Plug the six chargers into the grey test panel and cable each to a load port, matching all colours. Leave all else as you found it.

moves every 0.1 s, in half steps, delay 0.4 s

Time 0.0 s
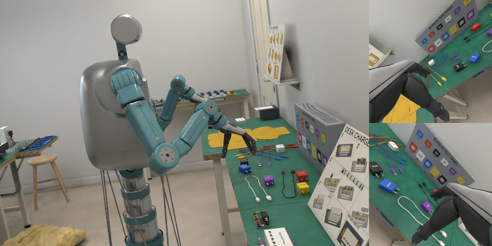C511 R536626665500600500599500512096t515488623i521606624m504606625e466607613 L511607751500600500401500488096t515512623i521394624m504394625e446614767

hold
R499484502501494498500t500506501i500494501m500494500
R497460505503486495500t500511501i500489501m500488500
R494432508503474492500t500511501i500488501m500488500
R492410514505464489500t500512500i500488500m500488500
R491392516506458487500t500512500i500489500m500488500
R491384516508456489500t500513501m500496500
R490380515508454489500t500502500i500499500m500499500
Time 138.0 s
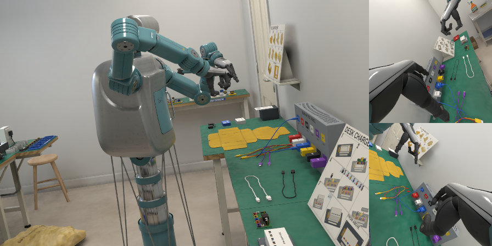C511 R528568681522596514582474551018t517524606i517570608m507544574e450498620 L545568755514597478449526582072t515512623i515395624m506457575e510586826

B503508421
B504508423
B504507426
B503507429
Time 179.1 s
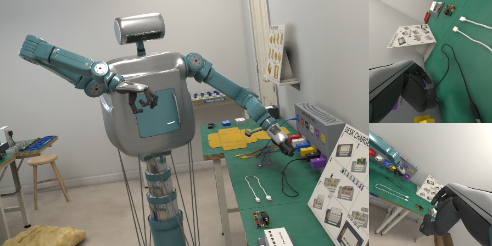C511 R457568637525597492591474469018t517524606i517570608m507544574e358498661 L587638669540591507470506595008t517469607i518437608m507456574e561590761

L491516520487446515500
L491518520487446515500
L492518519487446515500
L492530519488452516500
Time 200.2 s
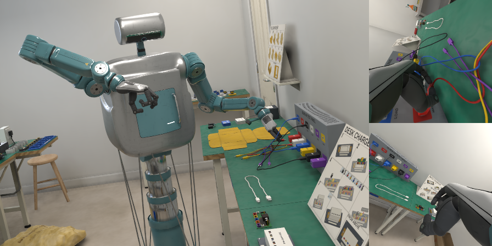C511 R457568637525597492591474469018t517524606i517570608m507544574e358498661 L594643744549587495503504600004t518466606i520440608m506455563e518596814

hold
L501498498498496499500
L503498500497496498500
hold
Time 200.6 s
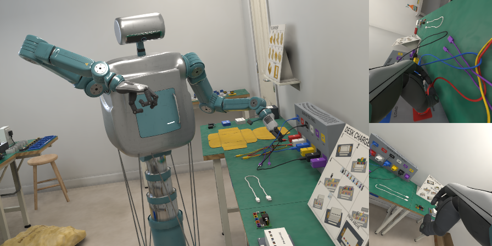C511 R457568637525597492591474469018t517524606i517570608m507544574e358498661 L595643745549587495503504600004t517466606i519440608m506455563e519596814

L502500501496498499500
L503500500
L506500499500498500500
L506500499
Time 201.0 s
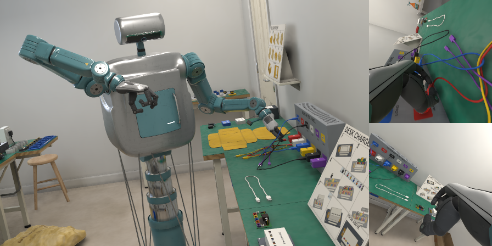C511 R457568637525597492591474469018t517524606i517570608m507544574e358498661 L596643744550586495501506600004t517466606i519440608m506455563e518597813

L506500499
L504500501
L506500502
L507500500
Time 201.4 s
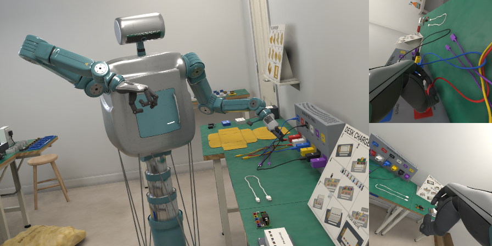C511 R457568637525597492591474469018t517524606i517570608m507544574e358498661 L596643744551586494500507600004t517466606i519440608m506455563e517597813

L507500500t501490495i501511494
L509500501t501488494i502512493
L510500500t502486493i503514492
L510498500t501484491i503516490
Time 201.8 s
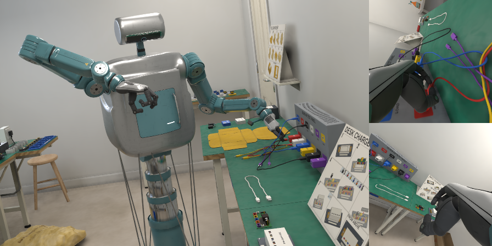C511 R457568637525597492591474469018t517524606i517570608m507544574e358498661 L597643744550586494500507600004t517466606i519440608m506455563e518597813

L510500500t501482490i502517489
L507500500t502480488i501519488
hold
Lt502480488i502519488
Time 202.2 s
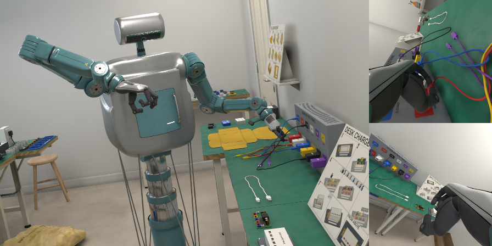C511 R457568637525596492591474469018t517524606i517570608m507544574e358498661 L598643744550586494500507600004t519466606i521440608m506455563e519597813

hold
hold
L510500502
L513500502
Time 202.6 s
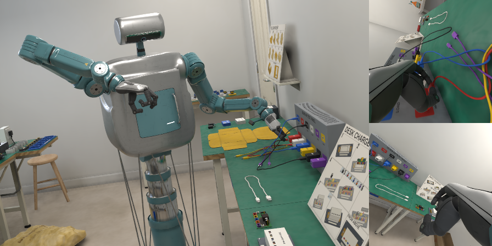C511 R457568637525596492591474469018t517524606i517570608m507544574e358498661 L598643744550586494500507600004t519467606i518440608m506455563e520597813

L516500502
L519502501
L523502502
L520502502
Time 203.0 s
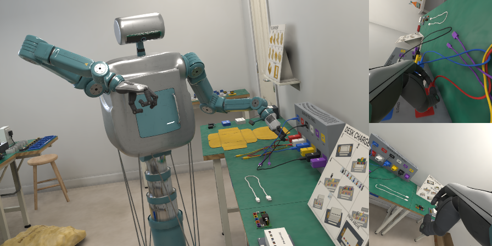C511 R457568637525596492591474469018t517524606i517570608m507544574e358498661 L598642744550586494500507600004t519466606i519440608m506455563e520597813

L516500502
L513500502
hold
hold
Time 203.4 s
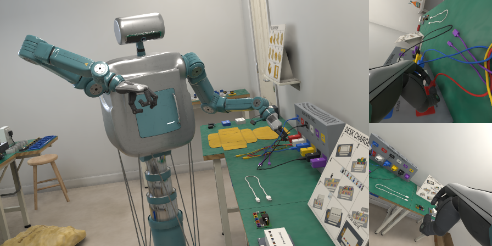C511 R457568637525597492591474469018t517524606i517570608m507544574e358498661 L601643744550586494500507600004t520466606i519440608m506455563e521597812

L506500502
L504502501
hold
hold
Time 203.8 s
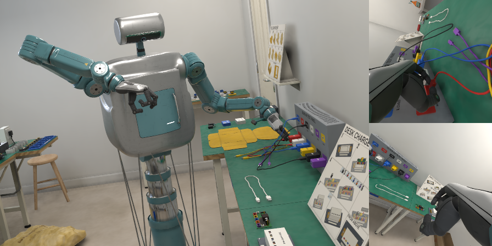C511 R457568637525596492591474469018t517524606i517570608m507544574e358498661 L601642744550586494500507600004t520466606i519440608m506455563e522597812

hold
Lt500485492i502514491m500500502
Lt499496498i501504496m500501507
Lt498504501i499496499m500500508
Lt498505502i497494500m500500507
Lt498506502m500500506
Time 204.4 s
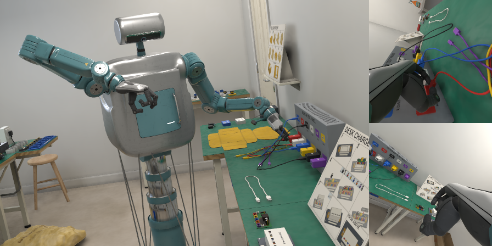C511 R457568637525596492591474469018t517524606i517570608m507544574e358498661 L601643744551586494500507600004t520466606i519440608m506455563e522597812

L500500500t499503500
Lt500500499
L497500500i500501500
L486502500504502501500
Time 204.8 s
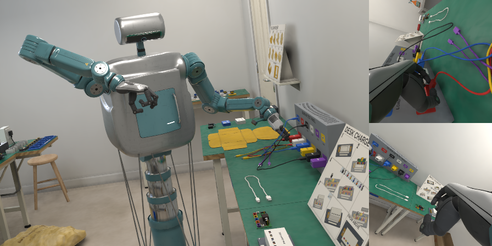C511 R457568637525597492591474469018t517524606i517570608m507544574e358498661 L602643744551586494500507600009t518470607i518436608m506456571e522597812

L474504499509502501500
L470504498509502501500
L472504498509502501500
L484504498
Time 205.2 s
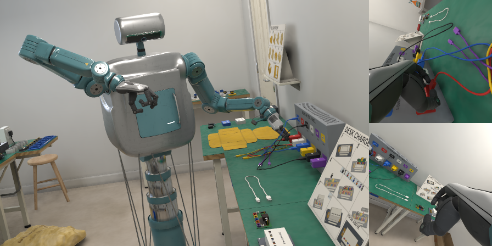C511 R457568637525597492591474469018t517524606i517570608m507544574e358498661 L601643744551586494500506600011t517471607i518435608m506456575e522597812

hold
hold
hold
L498498499t500498500i500503500
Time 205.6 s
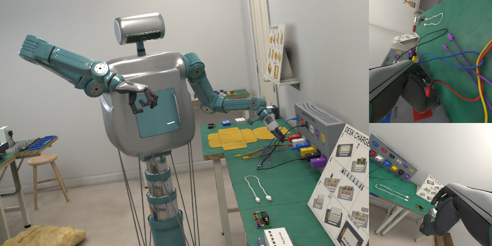C511 R457568637525597492591474469018t517524606i517570608m507544574e358498661 L596643744550587499501500600010t518471607i518435608m507456575e520597813

Lt500496500i500505500
Lt500496500i501505500
Lt500496500i501505500
Li501505500
L501500498i500505500
L502502497t500498500i500505500
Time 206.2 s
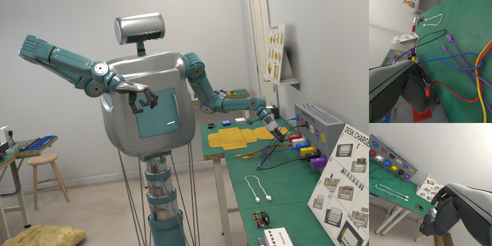C511 R457568637525597492591474469018t517524606i517570608m507544574e358498661 L595643744550587499502500600007t518469607i518438608m507456575e519597813

L504504498t500497500i500505500
L507504500i501505499
L510500500t500499498i501503498
L513498499t500493496i501508495m500500497
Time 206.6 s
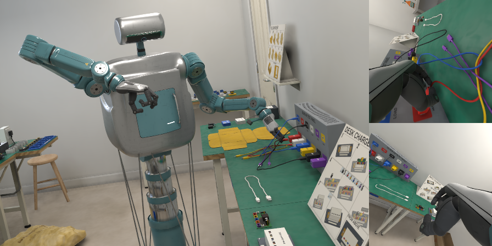C511 R457568637525597492591474469018t517524606i517570608m507544574e358498661 L595643744550587499502500600000t518465607i519444608m507456575e519597813

L517498500t500487493i502512492
L519498501t501486492i503513492m500500497
L520496502m500500497
L523496502m500500497
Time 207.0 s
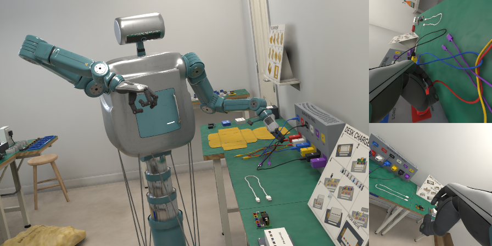C511 R457568637525596492591474469018t517524606i517570608m507544574e358498661 L596644744549587499502500600000t519464607i519447608m507456575e520597813

L528496502m500500497
L525498503
L525496503m500500497
L528496502
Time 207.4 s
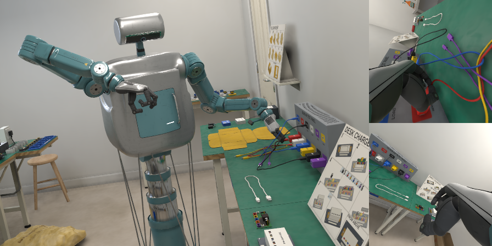C511 R456568637525596492591474469018t517524606i517570608m507544574e358498661 L596644744549587499502500600000t519463605i519449607m507456571e521597812

L525496503
L516498502m500500497
L506500502
L504500501
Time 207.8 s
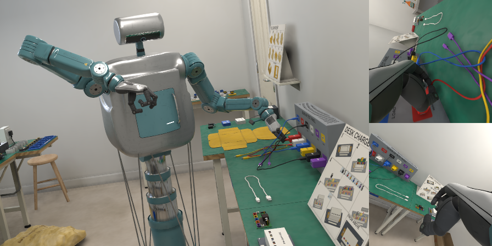C511 R456568637525596492591474469018t517524606i517570608m507544574e358498661 L597644744549587499502500600000t519463605i519449606m507456568e522596812

Lm500499498
hold
hold
Lt500489494i502510494m500500501
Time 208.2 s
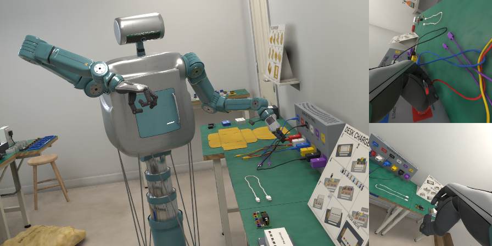C511 R457568637525596492591474469018t517524606i517570608m507544574e358498661 L597644744550587499502500600000t519463605i519449606m507456564e522597813

Lt499496498i500501498m500500502
Lt499504501i499490501m500501506
Lt498508502i498487501m500501506
Lt498509503i498487501m499501509
Lt498508502i498489501
Lt499505500i500497500
Lt500500499i500501500m500500502
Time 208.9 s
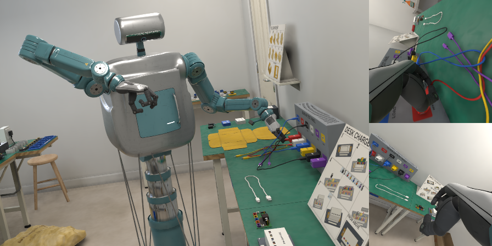C511 R457568637525596492591474469018t517524606i517570608m507544574e358498661 L597644744549587499502500600000t519463605i519447606m507455565e522597813

L490490500
L474474502e479500509
L472468522501502508500t500499500e487484522
L486476554502506521500e512462535
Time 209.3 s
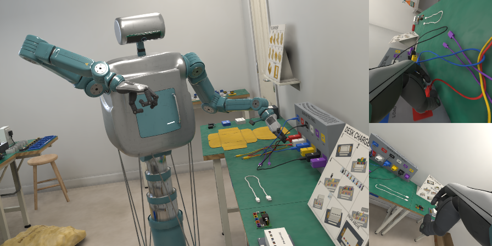C511 R457568637525597492591474469018t517524606i517570608m507544574e358498661 L598644744550587499502500600013t517473607i517433608m506456573e522597812

L514494581504510532500e542448534
L541516598506512541500e566452517
L555526602504512542500
L557528596503512541500
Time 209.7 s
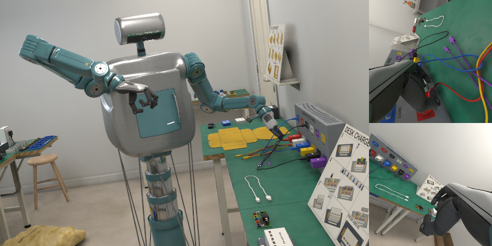C511 R457568637525597492591474469018t517524606i517570608m507544574e358498662 L594640745548588499502500600011t517472606i517435607m506457574e519595815

L551530587504510537500
L541542570504508530500
L531554556503506524500
L517556534
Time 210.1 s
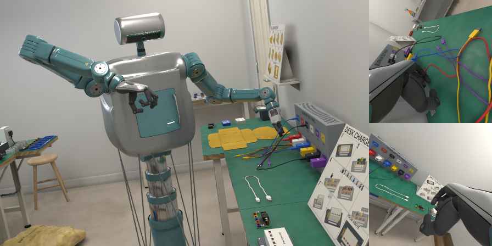C511 R457568637525596492591474469018t517524606i517570608m507544574e358498661 L598641762527596500509498600010t517471606i517435607m506457574e531586819

L506548516504500505500
L498532506
hold
hold
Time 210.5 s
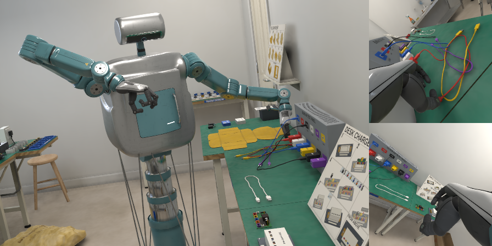C511 R457568637525596492591474469018t517524606i517570608m507544574e358498661 L608651780500600499518501598010t517471606i517435607m506457574e549582809

hold
L504506501498500496500
L510512500499500492500
L510516500499500492500
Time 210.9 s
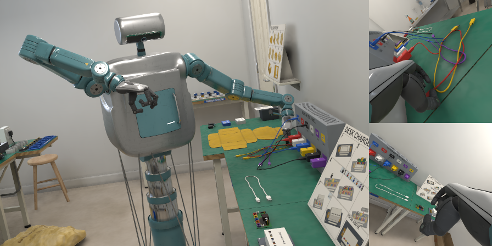C511 R457568637525597492591474469018t517524606i517570608m507544574e358498661 L608657782498600500518500598010t517471606i517435607m506457574e553583804

L507518500
L500516500500500497500
L496512499
L489508502
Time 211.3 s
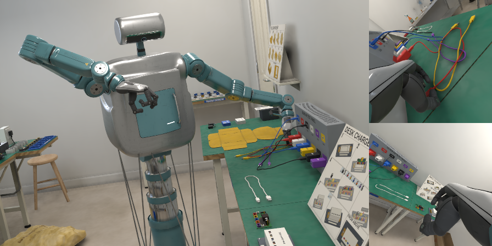C511 R457568637525597492591474469018t517524606i517570608m507544574e358498661 L609658782501600500518500598010t517471606i517435607m506457574e553583803

L488504504
L493506503t501499499i500501500
L499508502t501497499i501503500m500500498
Lt501494498i501505499m500500497
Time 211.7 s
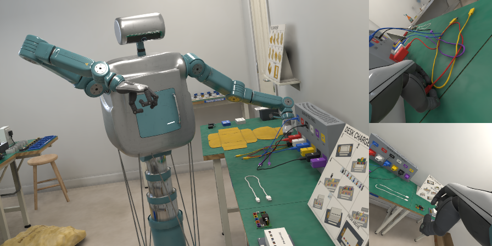C511 R457568637525597492591474469018t517524606i517570608m507544574e358498661 L610662782503600499518500598010t517471606i518435607m506457574e553585802

Lm500500497
L500506503t500498500i500502500m500500497
Lt500501501i500500501m500500497
L500506503m500500497
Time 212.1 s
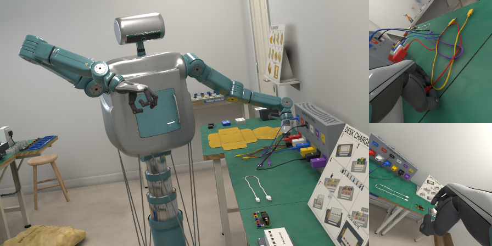C511 R457568637525596492591474469018t517524606i517570608m507544574e358498661 L609662782504600499518500598009t517470606i518436606m506457574e552585802

L500508503503500507500t500498500i500503500
L500508503503500510500t500495498i500505499m500500497
L500508503503500507500i501506499m500500497
L500506503t501495498m500500497
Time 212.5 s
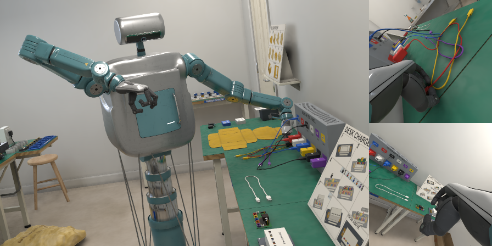C511 R457568637525596492591474469018t517524606i517570608m507544574e358498661 L609662782503600499518500598005t518467605i518438606m506457570e552585802

Li501505499m500499498
L500506503502500501500t501495499m500499498
Li500505499
Lm500499498
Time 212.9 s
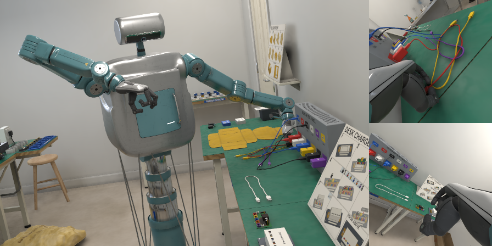C511 R457568637525597492591474469018t517524606i517570608m507544574e358498661 L609662782499600500518501598003t518466605i518439606m506457566e555584799

Lt500495498
Li501505499
hold
L498504503
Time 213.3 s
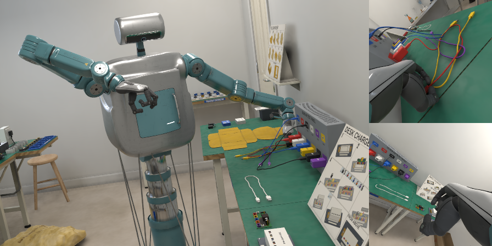C511 R457568637525596492591474469018t517524606i517570608m507544574e358498661 L609662782499600500518500598002t518465605i519440606m506456564e556584799

L498490503i501505499
L498474503t501495498
L500464500t501494498i501506498
L500468500
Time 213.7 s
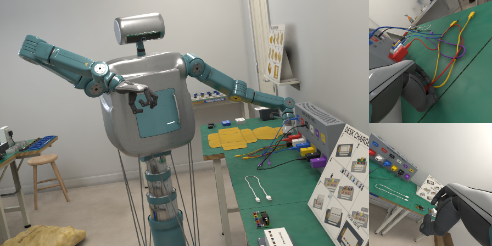C511 R457568637525596492591474469018t517524606i517570608m507544574e358498661 L609662782499600500518500598001t518464605i519441606m506455562e556584799

L500480500
Lt500494497
Lt500496498i500504498
Lt500499500i500502499
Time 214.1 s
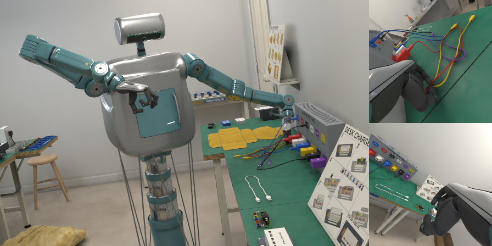C511 R457568637525597492591474469018t517524606i517570608m507544574e358498661 L609658782499600501518500598000t518463605i519442607m506455562e553583803

Lt500499500m500500501
Lm500501502
Lt500498499i500503499
Lt500497499
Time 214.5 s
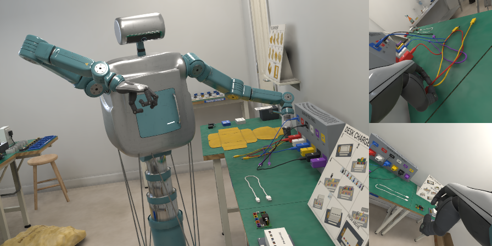C511 R457568637525597492591474469018t517524606i517570608m507544574e358498661 L609655782499600500518500598000t518462605i519442607m506455562e552582805

R500498500
Re501498508 L501498498i501504498e500502507
Re502498514 Le496508512
Re501506516 Lt500497499m500499499e494516515
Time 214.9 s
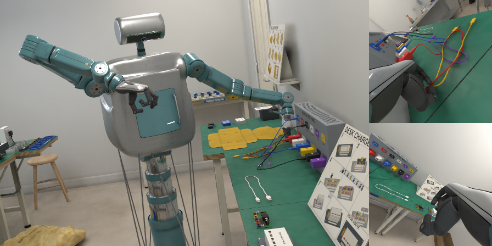C511 R457568637525597492591474469018t517524606i517570608m507544574e358498661 L609655782498600500518500598000t518463606i518442608m506456564e552582805

Re494518513 Le494520515
Re485536507 Le493522517
Re480548503 L500498500e494524515
Re480554501 Le492526514
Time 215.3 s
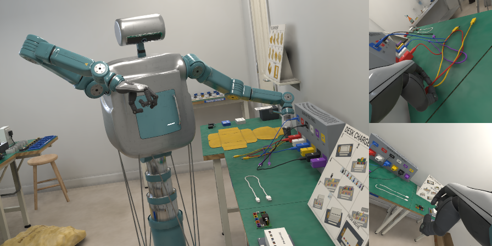C511 R457568637525597492591474468018t517524606i517570608m507544574e359498663 L609655782499600501518500598000t518463606i519443608m506456564e552583806

Re483550500 Le494526513
Re487546501 Le496524509
Re491538499 Lm500501501e497520508
R500502500e494532498 L500502500e497516505
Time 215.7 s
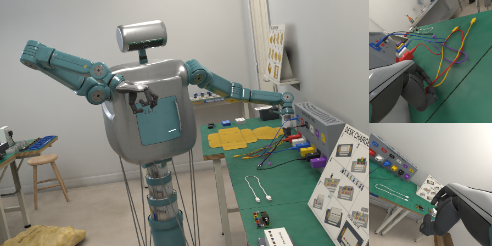C511 R457568637525597492591474468018t517524606i517570608m507544574e356504665 L609655782499600501518500598000t518463606i519443608m506455563e551588809

Re496522499 Le498512503
Lm500500501
hold
hold
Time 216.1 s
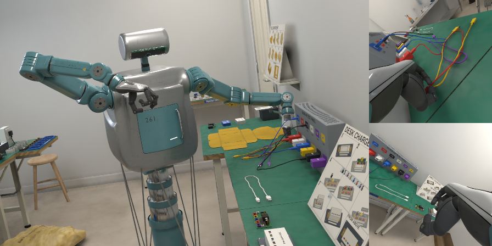C511 R457567637525597492591474468018t517524606i517570608m507544574e354514665 L609655782499600501518500598000t518463606i519443608m506455564e550593812

hold
L500516500
L500530500
L500534500
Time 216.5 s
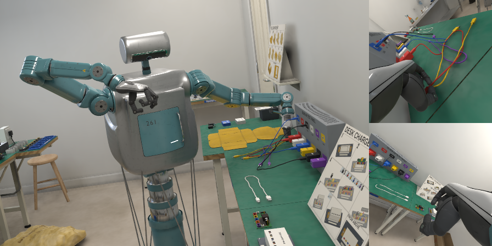C511 R457567637525596491591474469018t517524606i517570608m507544574e353517665 L609655782499600500518500598000t517463606i519443608m506456565e549594812

L500526500
L499514502
hold
L500502500
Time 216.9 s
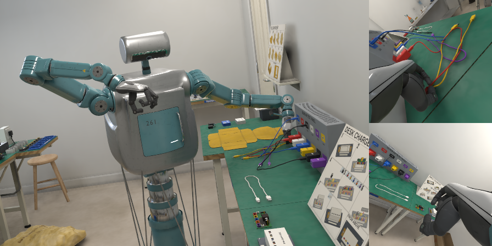C511 R457568637525596492591474469018t517524606i517570608m507544574e353517664 L609659782498600500518500598000t517463606i519443608m506456565e550595811

hold
hold
Lt501499499i500500499m500500502
Lt500504500i499496500m500500506
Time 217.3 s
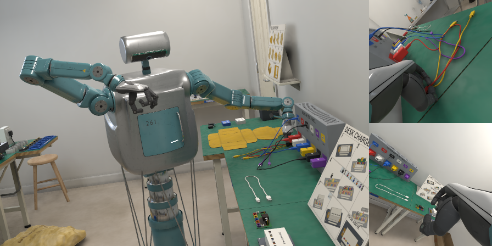C511 R457568637525597492591474469018t517524606i517570608m507544574e353517664 L609661782499600500518500598000t517463606i519444607m506456565e550597810

Lt500507500i499493500m500501507
Lt500507501i499493501m500500504
Lt500505500m500500502
L500498500t500502500m500500502
L503490500m500500502
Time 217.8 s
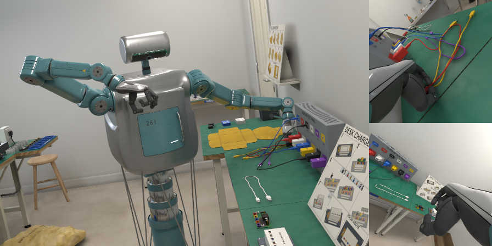C511 R457568637525597492591474469018t517524606i517570608m507544574e353517664 L609662782499600500518500598000t518464606i518441607m506456569e550597810

L506482499m500500502
L514478498
L520480497m500500501
L514488498
